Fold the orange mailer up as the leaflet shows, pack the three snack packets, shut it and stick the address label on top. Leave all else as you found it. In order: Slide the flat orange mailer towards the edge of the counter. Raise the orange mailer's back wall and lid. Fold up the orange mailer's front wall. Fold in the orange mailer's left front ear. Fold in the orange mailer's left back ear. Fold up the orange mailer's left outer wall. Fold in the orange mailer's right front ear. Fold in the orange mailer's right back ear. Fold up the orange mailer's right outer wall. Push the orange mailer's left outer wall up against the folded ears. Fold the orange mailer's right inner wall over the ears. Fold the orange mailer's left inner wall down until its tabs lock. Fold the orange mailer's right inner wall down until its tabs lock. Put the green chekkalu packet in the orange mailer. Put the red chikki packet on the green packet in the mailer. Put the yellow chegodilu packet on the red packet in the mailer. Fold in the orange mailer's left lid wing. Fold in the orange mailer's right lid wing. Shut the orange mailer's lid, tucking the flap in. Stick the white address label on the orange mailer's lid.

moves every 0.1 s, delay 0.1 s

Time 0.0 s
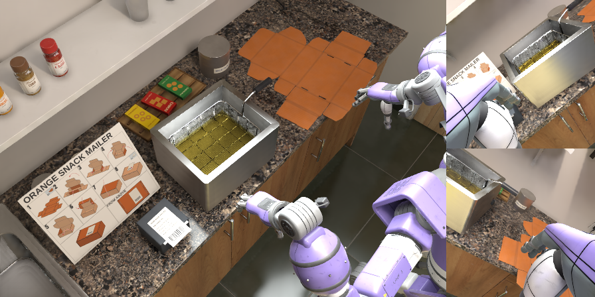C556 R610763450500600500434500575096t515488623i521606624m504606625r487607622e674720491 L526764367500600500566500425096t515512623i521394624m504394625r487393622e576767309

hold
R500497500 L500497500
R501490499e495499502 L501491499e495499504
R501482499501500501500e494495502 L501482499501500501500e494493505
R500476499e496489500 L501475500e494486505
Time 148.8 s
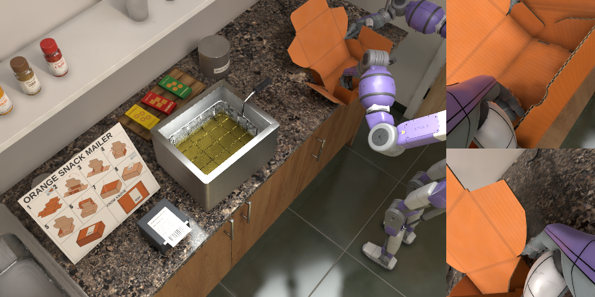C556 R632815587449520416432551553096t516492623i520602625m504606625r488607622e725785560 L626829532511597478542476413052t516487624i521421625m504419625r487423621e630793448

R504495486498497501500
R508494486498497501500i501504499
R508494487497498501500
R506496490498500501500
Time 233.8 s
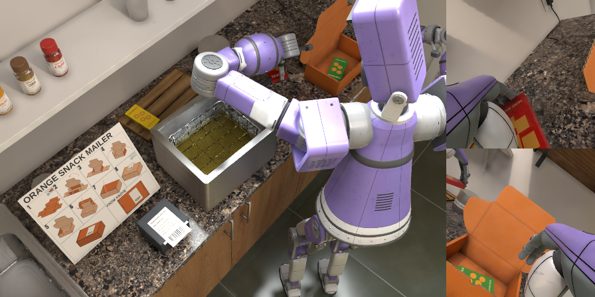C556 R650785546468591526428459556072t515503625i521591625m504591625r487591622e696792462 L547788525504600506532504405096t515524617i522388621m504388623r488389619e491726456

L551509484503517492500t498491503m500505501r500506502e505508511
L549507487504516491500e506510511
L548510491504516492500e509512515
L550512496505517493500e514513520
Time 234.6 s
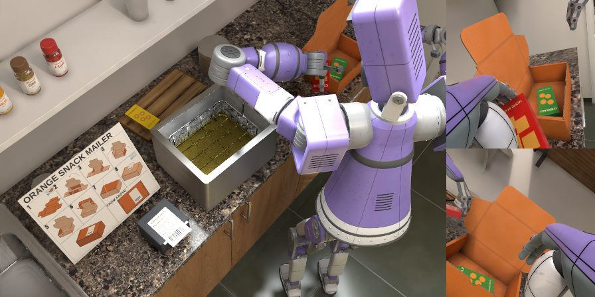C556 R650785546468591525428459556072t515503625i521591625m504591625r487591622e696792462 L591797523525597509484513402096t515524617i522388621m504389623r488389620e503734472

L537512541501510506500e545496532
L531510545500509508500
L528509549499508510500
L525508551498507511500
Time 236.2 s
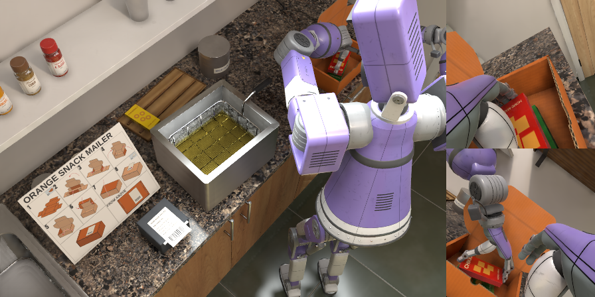C556 R650785546468591525428459556072t515503625i521591625m504591625r487591622e696792462 L615821562500600500459500409096t515524617i522388621m504388623r488389620e553742494

L500520499t498493503i499508503m500504501r500505502
L500510500t498498501i500503501m500501500r500502501
L500504500t500500499i500499500m500499500r500499500
Lt500500499i500498499m500498499r500498499
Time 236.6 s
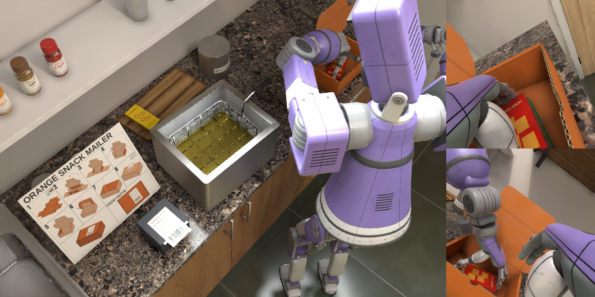C556 R650785545468591525428459556072t515503625i521591625m504591625r487591622e696792462 L615828561500600500459500409096t515525617i521387620m504388622r487388620e556747493

Lt499501499i500499499m500498499r500498498
Lt500502498i500499498m500498498r500498498
Lt498504497i500494496m500493495r500493495
L500501501500500500500t497507494i500489492m500490492r500489492
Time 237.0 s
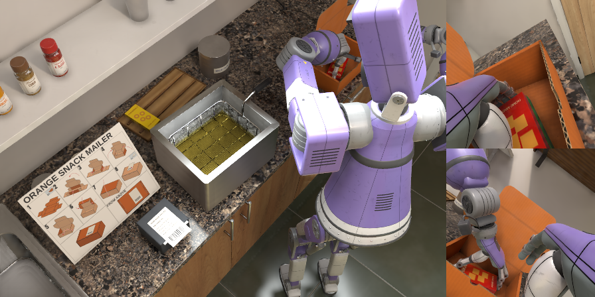C556 R650785546468591525428459556072t515503625i521591625m504591625r487591622e696792462 L615828561500600500459500409096t515527614i521385619m504385621r487386617e556747493

Lt500506494i500492494r500492494
L500499500t502501499r500495496
Lt502498502
Lt501497503
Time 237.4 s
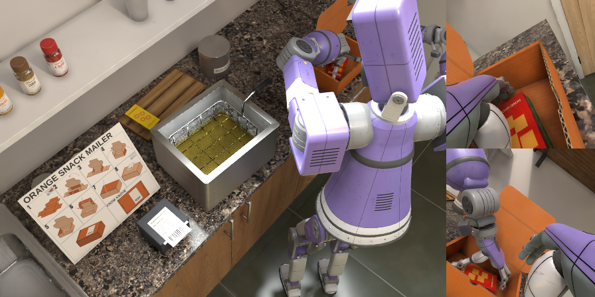C556 R650785546468591525428459556072t515503625i521591625m504591625r487591622e696792462 L615828562500600500459500409096t515533610i521376612m504376613r487376610e556748493

hold
hold
L500477500
L500455498t500503497i500497497m500496497r500497497
L496450491499498499500t500505495i500494495m500494495r500494495e481462501
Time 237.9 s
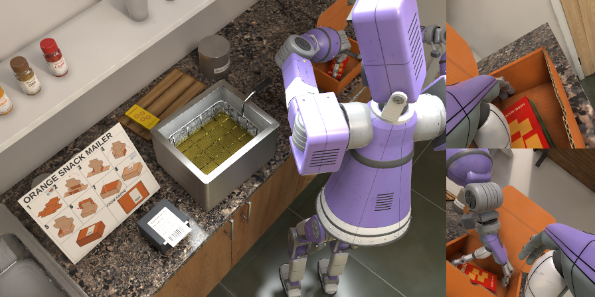C556 R650785546468591525428459556072t515503625i521591625m504591625r487591622e696792462 L615819562500600500459500409096t515531611i521375611m504375613r487374609e552741494

L492460481497496498500t500505495r500495495
L487470468496493497500
L483478457494491496500
L479481453493490495500e461478488
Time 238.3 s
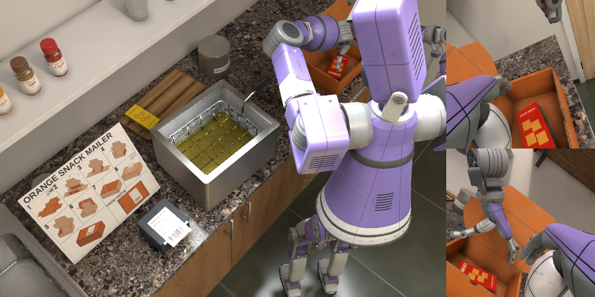C556 R650785546468591525428459556072t515503625i521591625m504591625r487591622e696792462 L611806551504600497466498406096t515536607i521370607m504370609r487370604e544731493

L476482452493489495500e461479486
L474483454493488496500e463482483
L471484456493488497500e464486481
L466482459493486497500e463485477
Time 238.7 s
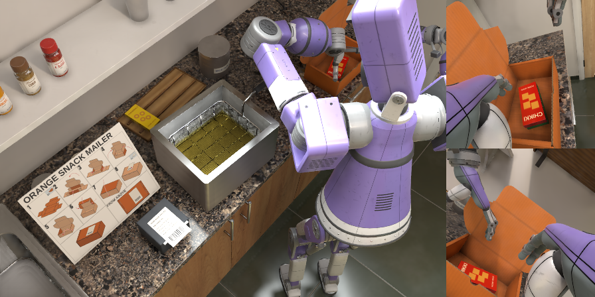C556 R650785546468591525428459556072t515503625i521591625m504591625r487591622e696792462 L601798531512599490482492402096t515536606i521370607m504370608r487370604e527722487

L463485463493485498500e464488476
L457484469494484499500e463488472
L453485477495484500500e464490469
L448488487497483501500e466493467
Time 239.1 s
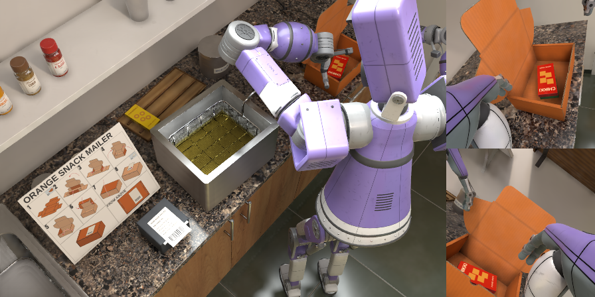C556 R650785546468591525428459556072t515503625i521591625m504591625r487591622e696792463 L582790515519597486507484402096t515536606i521370607m504370608r487369604e507716472

L446491496498483503500
L445494506499483504500
L447497513500484504500
L448498518501485505500e487501482
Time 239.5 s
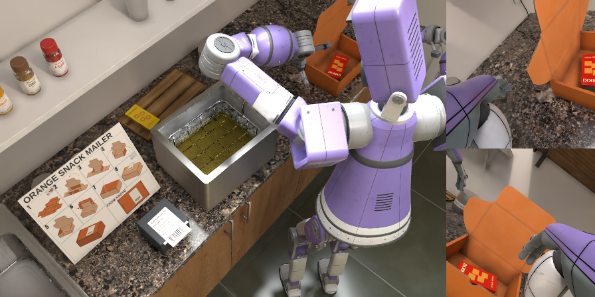C556 R650785546468591525428459556072t515503625i521591625m504591625r487591622e696792462 L562787516518598489529484406096t515536606i521370607m504370608r487369604e498716462

L449500521502486505500e491501486
L449501523503486505500e492503488
L450503521503487505500e493505491
L448503520503487505500e493505491
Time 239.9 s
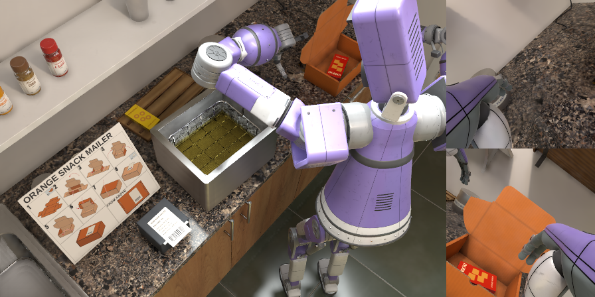C556 R650785546468591525428459556072t515503625i521591625m504591625r487591622e696792462 L540787525514599495549489413096t515536606i521370607m504370608r487369604e493717455

L448504518502487504500
L447504515502488503500
L447507510502488503500e491515489
L447508505502489503500
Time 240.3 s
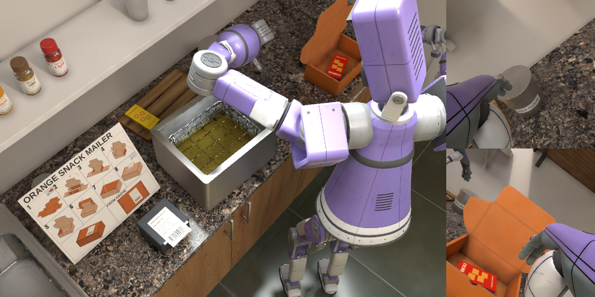C556 R650785546468591525428459556072t515503625i521591625m504591625r487591622e696792462 L517789532509600500564494424096t515536606i521370607m504370608r487369604e490720451

L445509502501490502500
L446510497500492501500
L447511493500493501500
L447513489500494501500e492508481
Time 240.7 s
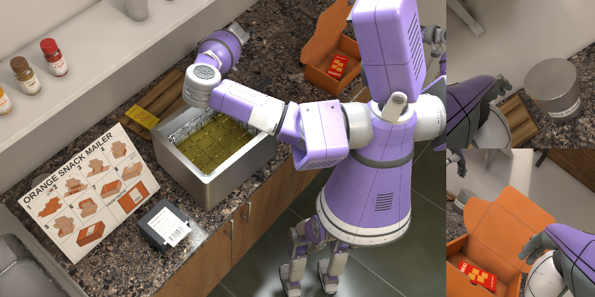C556 R650785546468591525428459556072t515503625i521591625m504591625r487591622e696792462 L493793532507600502575496433096t515536606i521370607m504370608r487369604e486726445

L449513486500496501500e493507482
L450514483499497501500e493512480
L451515480
L450515478499499501500
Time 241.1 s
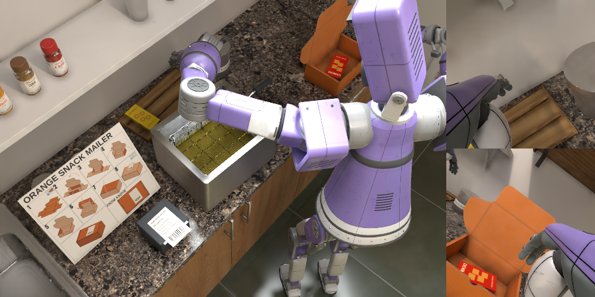C556 R650785546468591525428459556072t515503625i521591625m504591625r487591622e696792462 L471799526506600501578496438096t515536606i521370607m504370608r487369604e483730438

L452514477499499501500
L452513475499500501500
L453512474499500501500
L454511473499499501500
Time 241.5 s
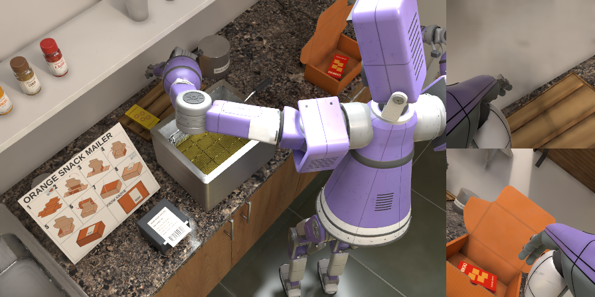C556 R650785546468591525428459556072t515503625i521591625m504591625r487591622e696792462 L448806514505600499578495438096t515536606i521370607m504370608r487369604e480735428

L453510470499499501500
L456507469500498502500
L459505470
L474502481500499502500
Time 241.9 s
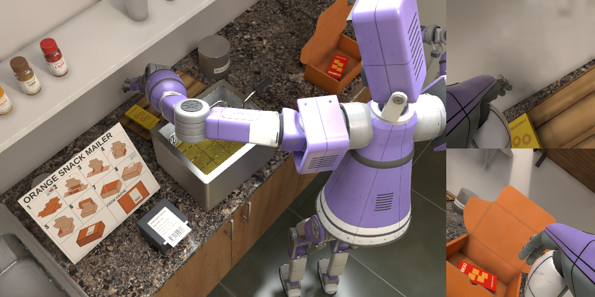C556 R650785546468591525428459556072t515503625i521591625m504591625r487591622e696792462 L431809502504600498580496440096t515536606i521370607m504370608r487369604e480737425

hold
L499500500
hold
L500503500
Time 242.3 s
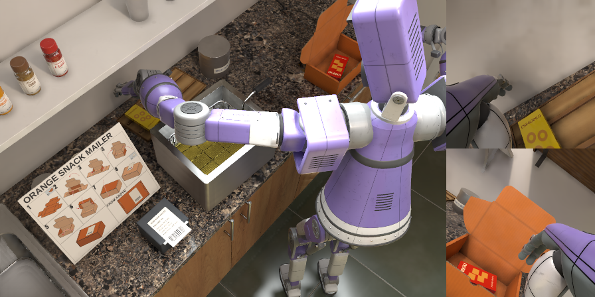C556 R650785546468591525428459556072t515503625i521591625m504591625r487591622e696792462 L426809499502600498580497440096t515536606i521370607m504370608r487369604e480737423

L501519501
L501535502
L501535502
L501527501
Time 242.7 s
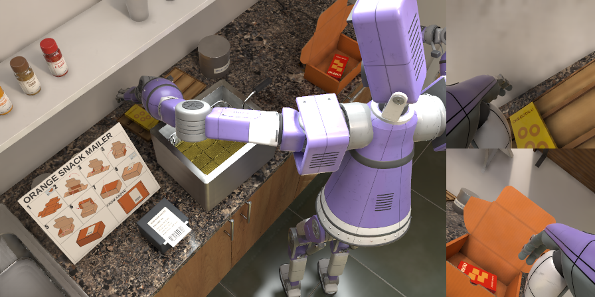C556 R650785546468591525428459556072t515503625i521591625m504591625r487591622e696792462 L426821500503600497580496440096t515536606i521370607m504370608r487369604e481740428

L500521499
L500519499
L500512500
hold
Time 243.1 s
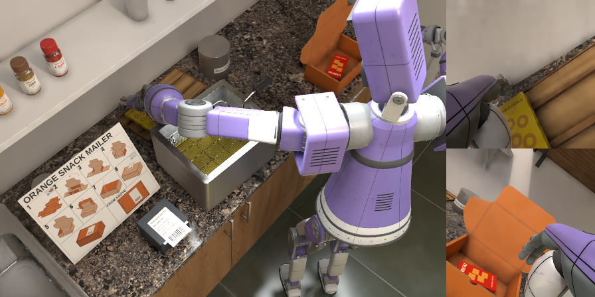C556 R650785546468591525428459556072t515503625i521591625m504591625r487591622e696792462 L427828499503600498580496440096t515536606i521370607m504370608r487369604e481743431

hold
Lt500497503i500503503m500503503r500502503
Lt500492507i500509507m500508507r500508507
Lt500488509i500513510m500512510r500512510
Lt500490507i500513509m500513509r500513509
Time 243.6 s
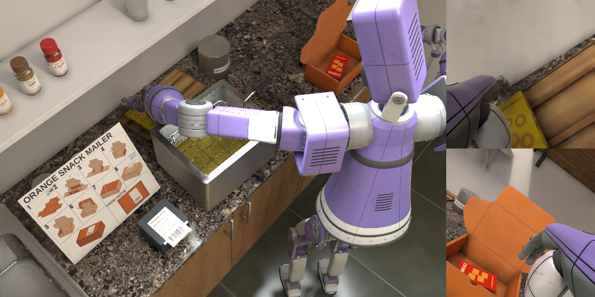C556 R650785546468591525428459556072t515503625i521591625m504591625r487591622e696792462 L427829499502600498580497440096t515533610i521373610m504373612r487372607e481743432

Lt500492505i500512508m500513508r500512508
Li500506504m500506504r500505503
Lt500500501i499500500m500500499r500504503
Lt500501499i500502500m500499499
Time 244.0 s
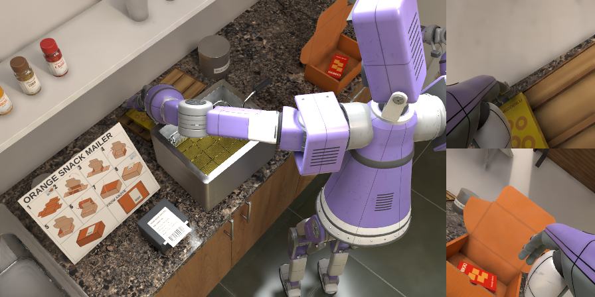C556 R650785546468591525428459556072t515503625i521591625m504591625r487591622e696792462 L427828500502600498580497440096t515524616i521386620m504387622r487386618e481743431

Lt500495501i500505501m500502499r500502501
Lt500492503i500507502m500504501r500502501
Lt500490504i500509504m500508503r500502501
Lt499488504i500510504
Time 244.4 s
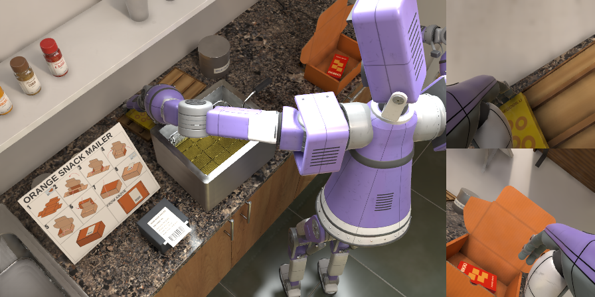C556 R650785546468591525428459556072t515503625i521591625m504591625r487591622e696792462 L427828499502600498580497440096t516523617i521387619m504387620r487387618e481743431

Li500511505m500508503r500503501
Lt498488504r500503501
hold
L500500500
L500492500
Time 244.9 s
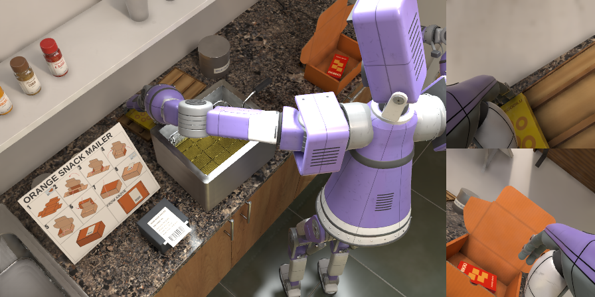C556 R650785546468591525428459556072t515503625i521591625m504591625r487591622e696792462 L427828499502600498580497440096t516522618i521387620m504388622r487388619e481743431

L501483501
L506478505499502500500
L514478510499503500500
L526478518498504500500
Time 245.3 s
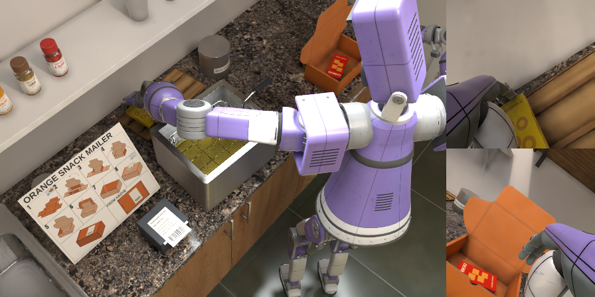C556 R650785546468591525428459556072t515503625i521591625m504591625r487591622e696792462 L428823500502600497579497439096t516522618i521387620m504388622r487388619e481741429

L537478525497505500500e500489503
L542478528498505500500t497488504r501502501
L543478527499504499500
L544478525499503499500
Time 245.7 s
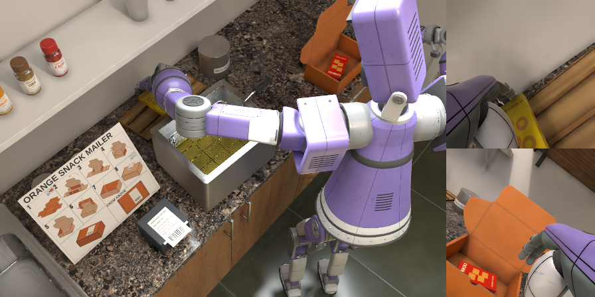C556 R650785546468591525428459556072t515503625i521591625m504591625r487591622e696792462 L444812511501600494575495434096t515522618i521387621m504388622r488387619e481736429

L545478524499503499500
L545480522500503500500
L546481521501503500500e503491513
L548481519500503500500t499487504i500509503r500503501
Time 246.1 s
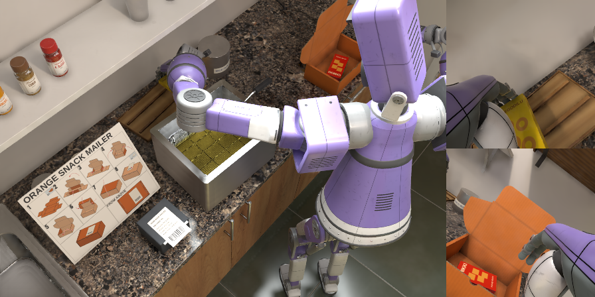C556 R650785546468591525428459556072t515503625i521591625m504591625r487591622e696792462 L460804520501600494573495431096t514523618i521388621m504388623r488387619e481734433

L548482517500503500500
L549484515500504501500
L551486513499505501500
L553487511499506501500e508490520
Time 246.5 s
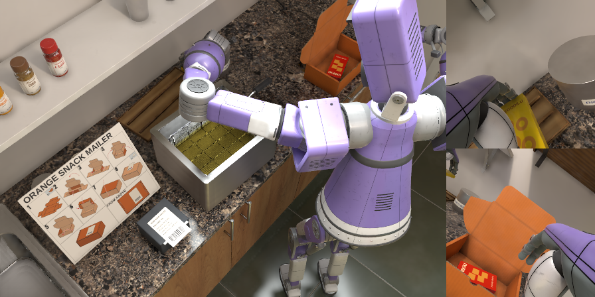C556 R650785546468591525428459556072t515503625i521591625m504591625r487591622e696792463 L481796527500600495569496428096t514522618i522388621m504388622r488387619e483731439

L552489509499507501500e509489520
L553490506499509501500e509491519
L553493502499509501500e509493518
L554494498499510501500t500487504e509493517
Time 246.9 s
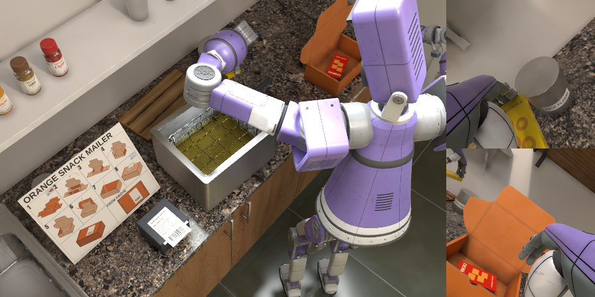C556 R650785546468591525428459556072t515503625i521591625m504591625r487591622e696792462 L504791531497600494561497421096t515522618i522388621m504388622r488387619e487727448

L553495495499512500500e509493516
L554497491500513499500e509495515
L552499488500513499500e508498513
L552501484500515499500e509497513
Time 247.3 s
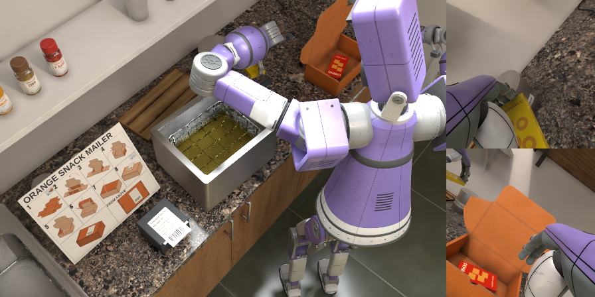C556 R650785546468591525428459556072t515503625i521591625m504591625r487591622e696792463 L530789529495600495545497411096t516522618i522387620m504388622r488388619e492724456

L551503482500516498500e509498512
L550504482501516497500e509500513
L550505482501516497500e511501515
L551509484501517497500e514503519
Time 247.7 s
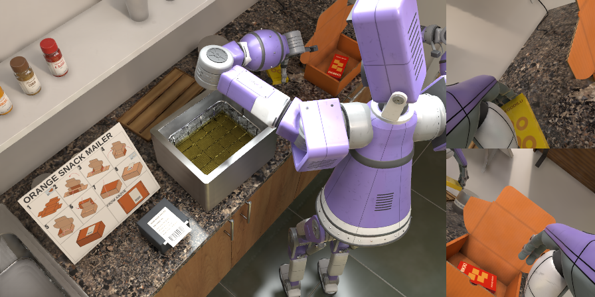C556 R650785546468591525428459556072t515503625i521591625m504591625r487591622e696792462 L549790522496600496526498403096t516522618i522387620m504388622r488388619e495723460

L552508489501518497500e518503521
L551511496501518498500e522505525
L551510504502517498500e526506527
L549512513501516498500t497487504m501508502r500502500e529508528
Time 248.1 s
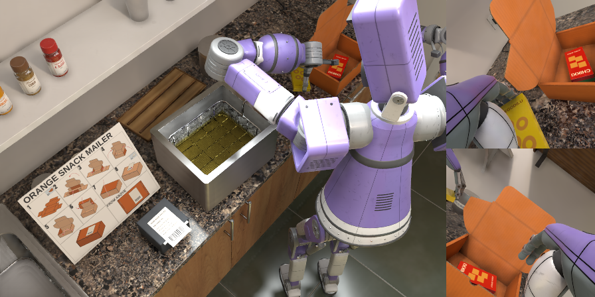C556 R650785546468591526428459556072t515503625i521591625m504591625r487591622e696792462 L571794518499600499500499400096t516522618i522387620m504388622r488388619e502725470

L547511522501515498500e531508526
L542510530501513498500e532508523
L539510536501511499500t498487504m500508502r500501500e533508521
L534510539501509499500e534508519
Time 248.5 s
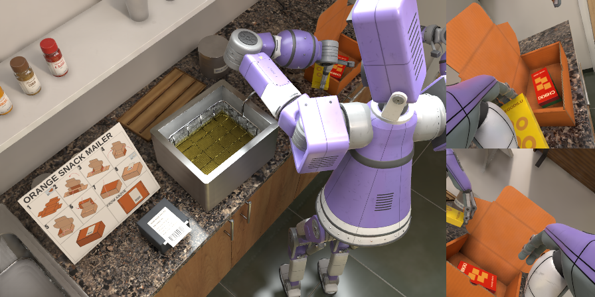C556 R650785546468591525428459556072t515503625i521591625m504591625r487591622e696792462 L592799526501600500477500403096t515522618i522387620m505388623r488387619e516728482

L531509543501508499500e535508518
L528508545501507500500e536509516
L526508547501506500500e539511514
L525506549501505500500
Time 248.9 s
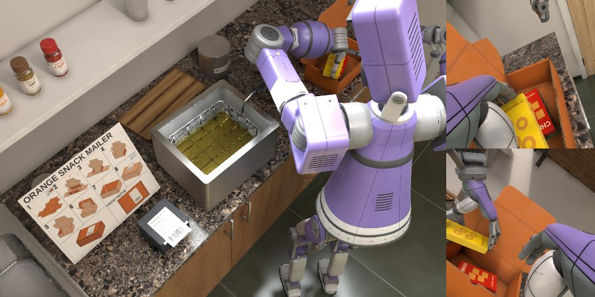C556 R650785546468591525428459556072t515503625i521591625m504591625r487591622e696792462 L606803544501600500465500406096t515522618i522387620m505388623r488387618e532732490

L522507546501504500500
L513504528501503500500
L503500511501501500500t500487504i499509503r500501500
L498499503
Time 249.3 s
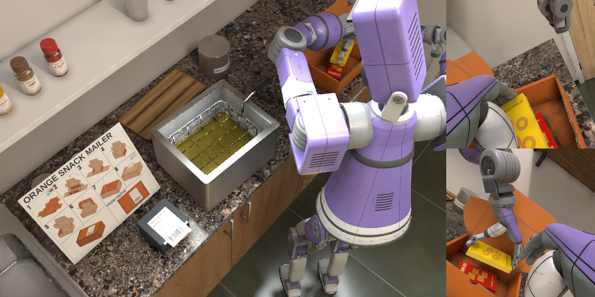C556 R650785546468591525428459556072t515503625i521591625m504591625r487591622e696792462 L616806561500600499458499409096t515522618i522387620m505388623r488387618e548737494

hold
hold
hold
L499499501
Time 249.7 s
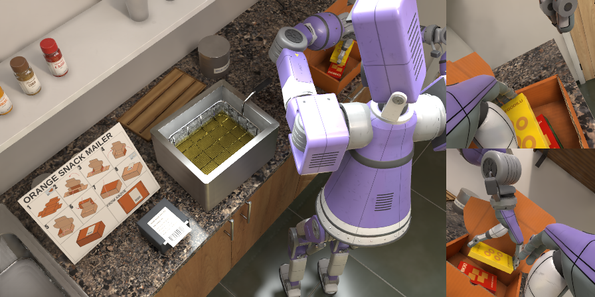C556 R650785546468591525428459556072t515503625i521591625m504591625r487591622e696792462 L615806561500600500459500409096t515522618i521387620m504388623r488387618e548738494

hold
hold
hold
L500518501
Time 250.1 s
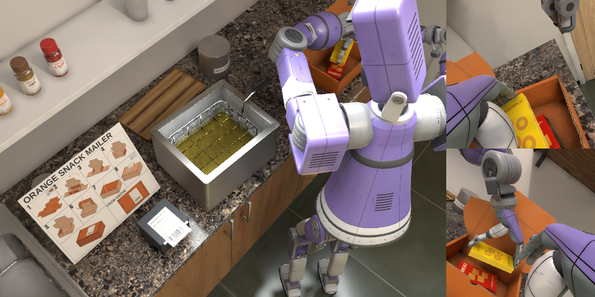C556 R650785546468591525428459556072t515503625i521591625m504591625r487591622e696792462 L615806561500600500459500409096t516522618i521387620m504388623r488387618e548738494

L500536500
L500539499e508521499
L500528500e507514499
L500521500
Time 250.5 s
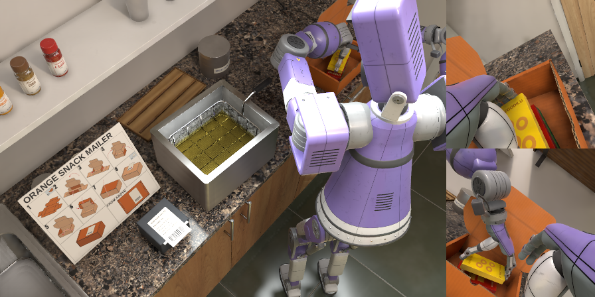C556 R650785546468591525428459556072t515503625i521591625m504591625r487591622e696792462 L615818562500600500459500409096t516522618i521387620m504388623r488387618e551744493

L500517499t502490504i500506502m500506501
L500508500t498497502i500502501m500502501r500501500
Lt499500500i500499500m500499500r500499500
Lt499500499i500499499m500498499r500498499
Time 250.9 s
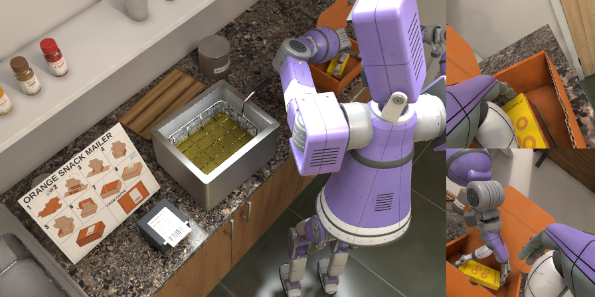C556 R650785546468591525428459556072t515503625i521591625m504591625r487591622e696792462 L615824561500600500459500409096t515524618i521386620m504387623r488387618e553748493

Lt498500499i500499499m500498498r500497498
Lt501502498i500498498m500498498r500497498
Lt505505496i500495496m500494495r500494496
Lt500508493i500491492m500490492r500491494
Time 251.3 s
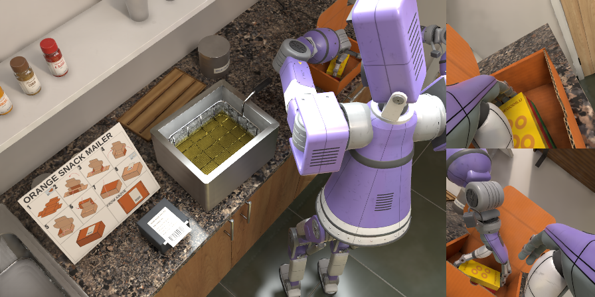C556 R650785546468591525428459556072t515503625i521591625m504591625r487591622e696792462 L615824561500600500459500409096t517527615i521383617m504383620r488382615e552748493

Lt498506496i500493495m500492494r500493495
Lt497502499
Lt499499501
hold
Lt500499500
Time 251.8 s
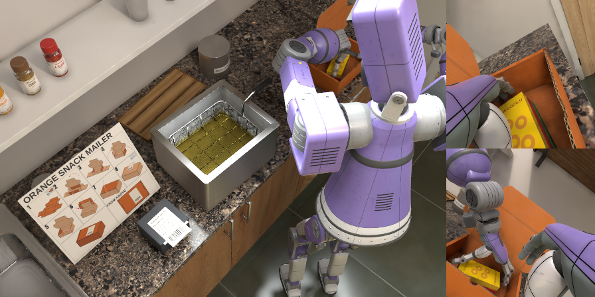C556 R650785546468591525428459556072t515503625i521591625m504591625r487591622e696792462 L615824561500600500459500409096t515531612i522376612m504375614r487375610e552748493

hold
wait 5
R501498498t500494500i500506500m500506500r500506500 L500477499
R502496497499501500500t500492500i500508500m500508500r500508500 L501454498500500499500
R502495496499501501500 L503446493498501493500e481469500
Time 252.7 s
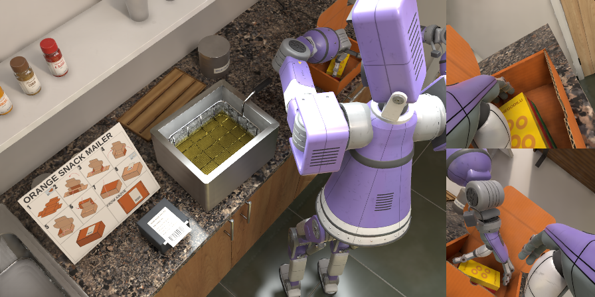C556 R650785545468591525428459556075t515501625i521592626m504592625r487593622e696792462 L615821561500600500459500409096t515531612i522376612m504375614r487375610e551747493

R502496496498501501500 L505452485494502487500e474476498
R502496496 L504454479493503482500e466485494
R502496496498501501500 L503459475493504480500e462495491
R502494496498501501500 L500458472493505478500e459498488
